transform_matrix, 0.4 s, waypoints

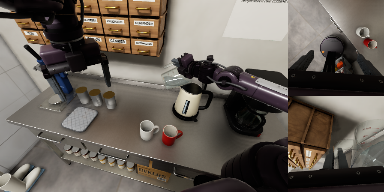R 564 -495 381, 97 -8 -21, -23 -40 -89, 10. L 442 -50 469, 0 0 -100, 0 -100 0, 110. Camera 127 -47 684, 64 -38 -67, -51 -86 0
right matrix: 0.012 -0.227 0.974 0.564 -0.914 -0.399 -0.081 -0.495 0.407 -0.889 -0.212 0.381; gripper: 0.010
left matrix: 1.000 -0.001 -0.001 0.442 -0.001 -1.000 0.003 -0.050 -0.001 -0.003 -1.000 0.469; gripper: 0.110

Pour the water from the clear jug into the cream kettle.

right matrix: -0.002 -0.187 0.982 0.558 -0.943 -0.326 -0.064 -0.506 0.332 -0.927 -0.176 0.387; gripper: 0.000
left matrix: 1.000 -0.001 0.000 0.441 -0.001 -1.000 0.002 -0.050 0.000 -0.002 -1.000 0.469
